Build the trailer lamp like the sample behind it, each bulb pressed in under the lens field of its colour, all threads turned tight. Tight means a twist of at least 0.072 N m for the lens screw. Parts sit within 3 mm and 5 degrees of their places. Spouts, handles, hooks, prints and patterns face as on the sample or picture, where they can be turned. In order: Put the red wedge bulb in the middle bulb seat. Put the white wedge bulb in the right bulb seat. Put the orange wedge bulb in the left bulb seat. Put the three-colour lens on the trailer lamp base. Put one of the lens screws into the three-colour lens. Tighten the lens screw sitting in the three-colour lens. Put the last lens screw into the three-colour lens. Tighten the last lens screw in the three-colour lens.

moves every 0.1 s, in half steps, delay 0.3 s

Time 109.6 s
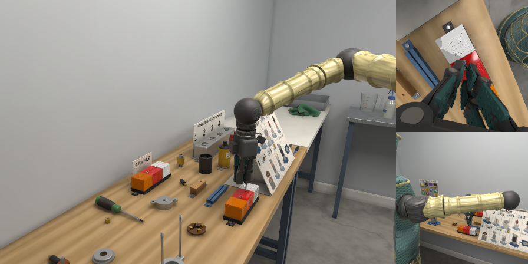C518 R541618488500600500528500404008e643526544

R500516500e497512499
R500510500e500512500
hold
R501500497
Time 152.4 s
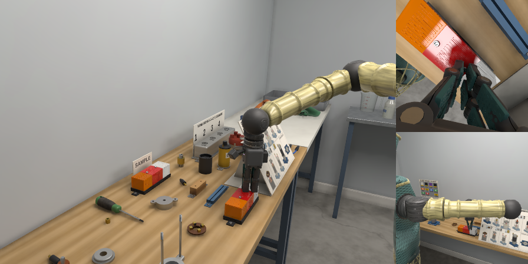C518 R548625489500600500508500600008e651537544

R491506489500602500500
R489506490499602498500
R487506494500604500500e487512499
R486506497498606501500e494516499
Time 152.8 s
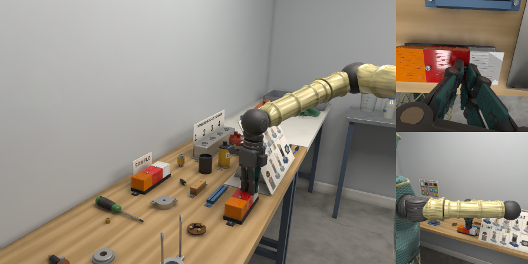C518 R548625487500600500573500568008e650539544

R486506500498608501500e494514499
R487506502500606500500e492514498
R487506506500606500500
R490506507500586500500
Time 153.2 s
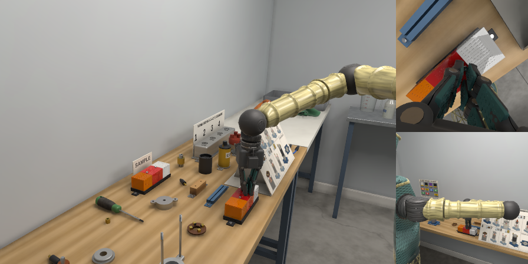C518 R545625486500600500600500499008e647540544

R495506503500546500500
hold
hold
R500506500500502500511
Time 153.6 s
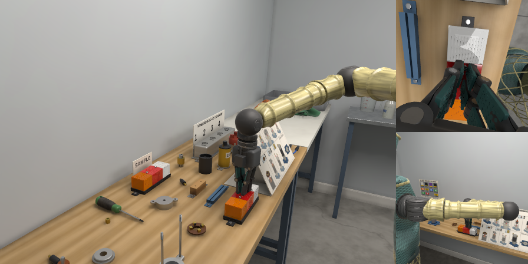C518 R543625487500600500575500433008e646542544

hold
hold
hold
R500506500
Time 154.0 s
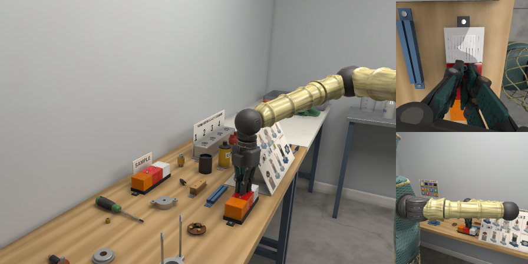C518 R543625487501600500571500429008e645542544

R500494500502498499500
R502478499503492498526
R506462494508478495500
R511452491516464492540
